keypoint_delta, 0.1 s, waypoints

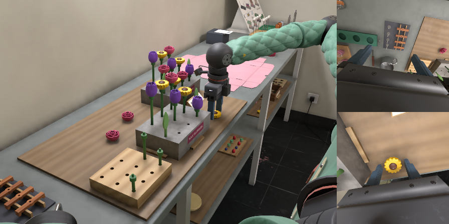R 170 533 1001, 0 100 -1, 52 0 86, 60. L -424 285 551, 0 100 0, 58 0 82, 110. Camera 565, 0 47 88, 100 0 0

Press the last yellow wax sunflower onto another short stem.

R501501500498500501499500501 L500500500501500500501500500
